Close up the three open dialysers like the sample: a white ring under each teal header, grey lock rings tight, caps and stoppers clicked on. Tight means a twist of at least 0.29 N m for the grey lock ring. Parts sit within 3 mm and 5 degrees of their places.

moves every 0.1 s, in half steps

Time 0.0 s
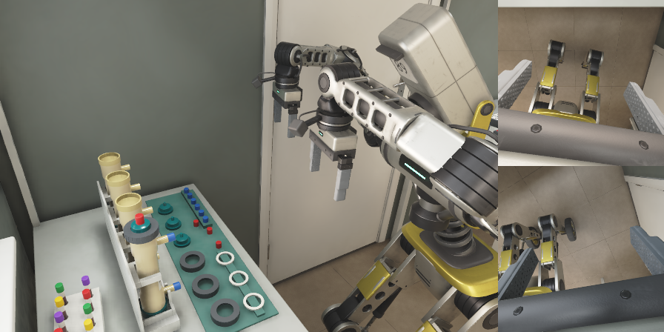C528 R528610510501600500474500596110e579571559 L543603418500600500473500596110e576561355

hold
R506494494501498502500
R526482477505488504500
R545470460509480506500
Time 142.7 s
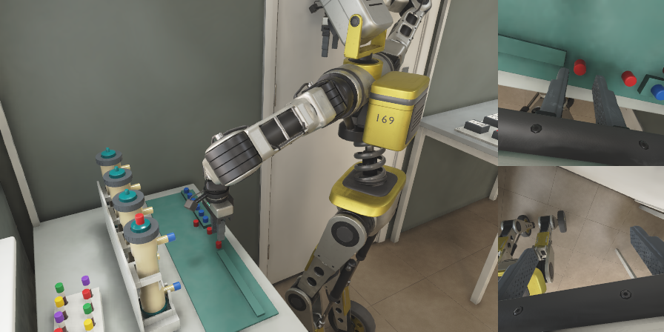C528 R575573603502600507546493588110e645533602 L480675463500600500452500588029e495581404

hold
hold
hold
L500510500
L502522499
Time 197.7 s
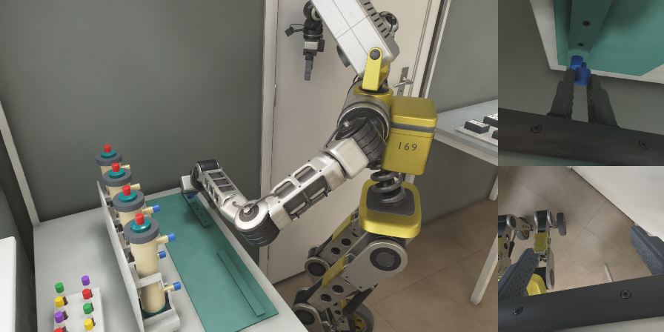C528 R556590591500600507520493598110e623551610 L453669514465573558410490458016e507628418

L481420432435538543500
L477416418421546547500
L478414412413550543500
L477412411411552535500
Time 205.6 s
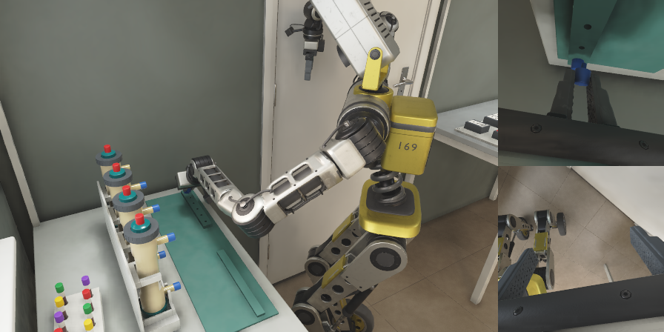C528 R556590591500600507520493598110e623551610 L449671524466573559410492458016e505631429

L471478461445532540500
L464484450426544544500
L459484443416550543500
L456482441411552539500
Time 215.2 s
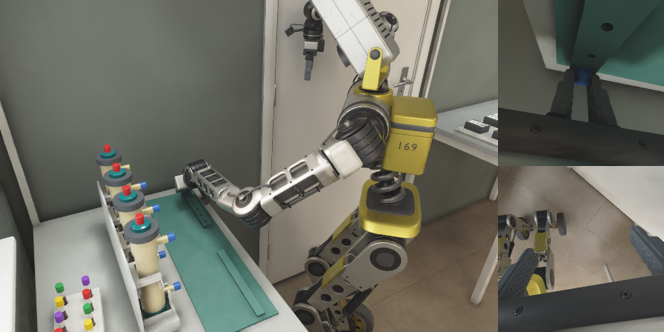C528 R556590591500600507520493598110e623551610 L445680534467571563411500454016e505634441

hold
L500498500
L500482500
L499462498499502503500
L496444490489506509500
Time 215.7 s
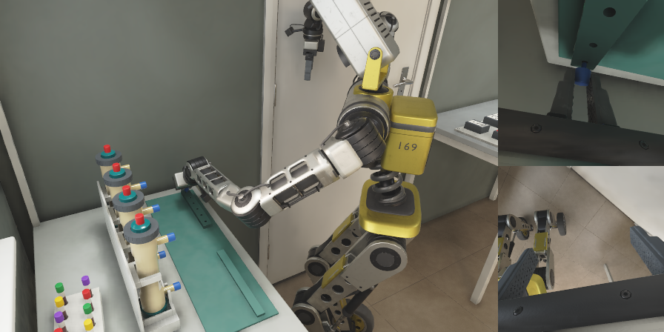C528 R556590591500600507520493598110e623551610 L445676534467571563411499454016e504632440

L489434479477512517500
L481426462457524529500
L473424446438536541500
L470420436424546545500
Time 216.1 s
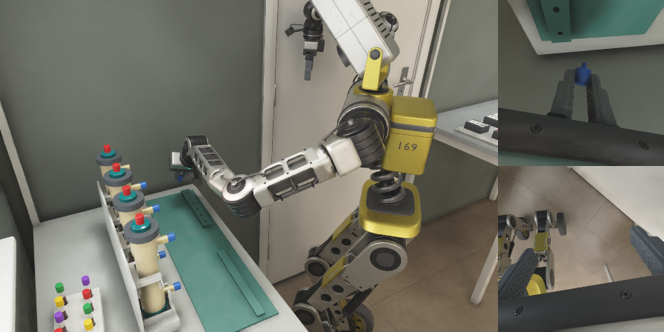C528 R556590591500600507520493598110e623551610 L442661526461579547408470475016e498621437

L467416429416550543500
L466410427412552536500
L466408427409552531500
L466410427406552524500
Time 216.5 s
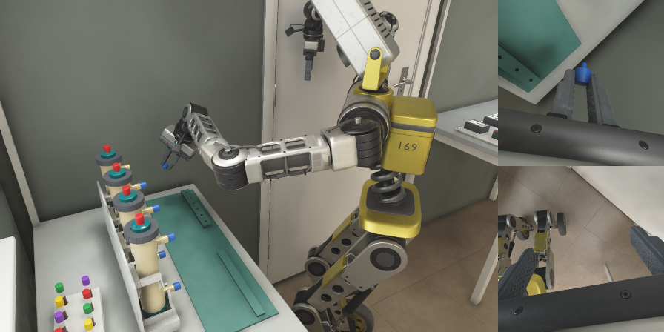C528 R556590591500600507520493598110e623551610 L434642511448585510423448537016e492602439

L466416427406552516500
L464428428411546509500
L465442432421538505500
L470464448440528502500
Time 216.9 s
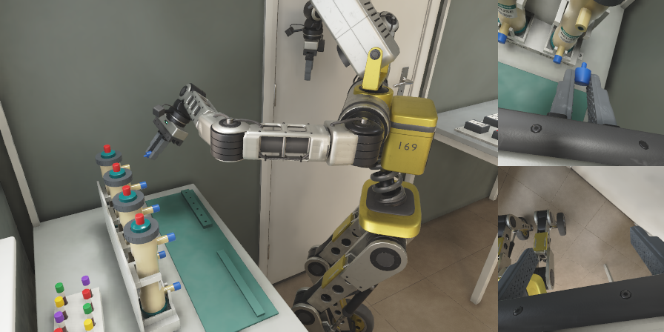C528 R556590591500600507520493598110e623551610 L427626495439576476447483583016e491587443

L478484462460518499500e501492502
L488496481480510498500
L496500493
L500500500500500500500
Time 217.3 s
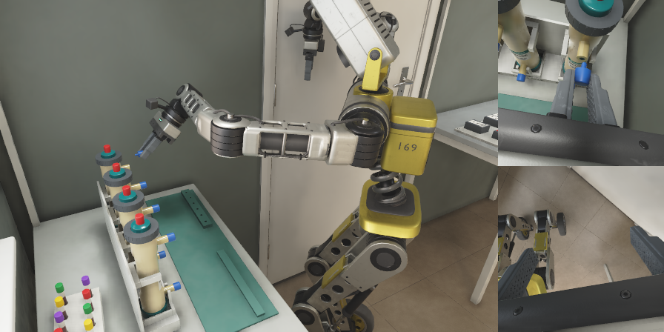C528 R556590591500600507520493598110e623551610 L424624490437571468455500589016e491586443

hold
L501504502
L500516500
L497528499
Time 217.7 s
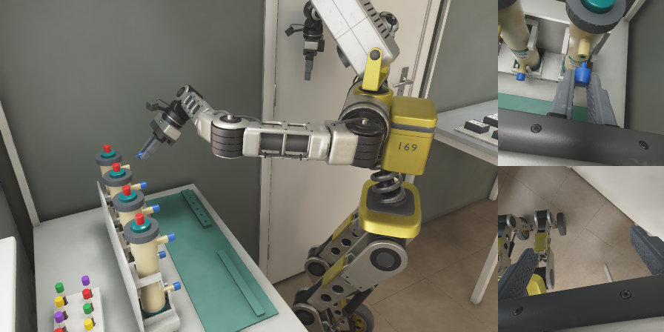C528 R556590591500600507520493598110e623551610 L424626490437571468455500589016e491587443

L493536497
L490536495
L480524491
L473510486
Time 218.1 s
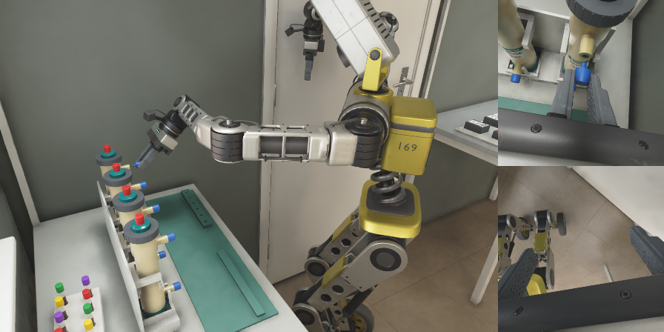C528 R556590591500600507520493598110e623551610 L421632489437571468455500589016e491590443

L473502486
L475500487
L475498487
L475498487
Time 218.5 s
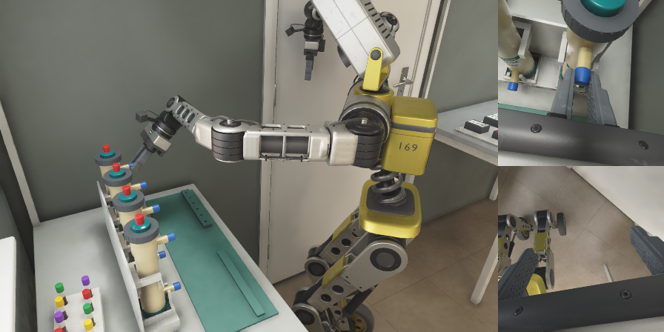C528 R556590591500600507520493598110e623551610 L417632487438572468455500589016e491590444

L475500487
hold
hold
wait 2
L484500489
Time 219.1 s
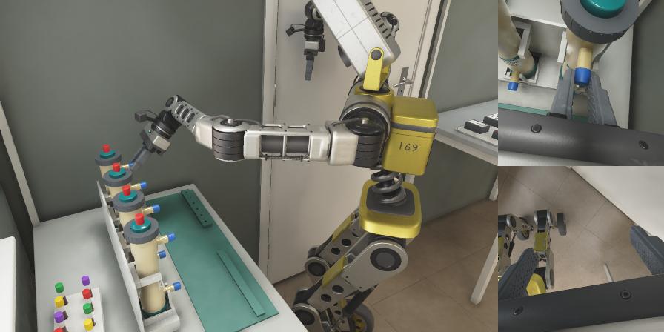C528 R556590591500600507520493598110e623551610 L417632487438572468454500589016e491590445

L489500493
L494500494
L498500497499500503513
L498500497
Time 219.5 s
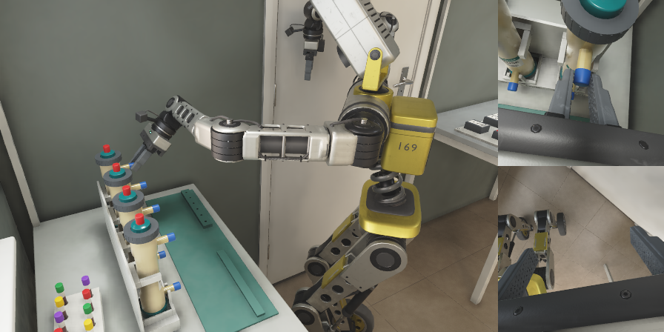C528 R556590591500600507520493598110e623551610 L417632487438571468454500589029e491590444

hold
hold
L504498502498500501531
L515492509
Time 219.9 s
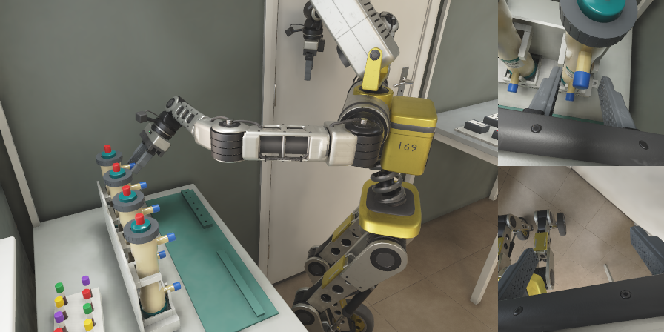C528 R556590591500600507520493598110e623551610 L417632487437571468454500589044e491590444

L533484519
L555468531
L572456540
L577450544
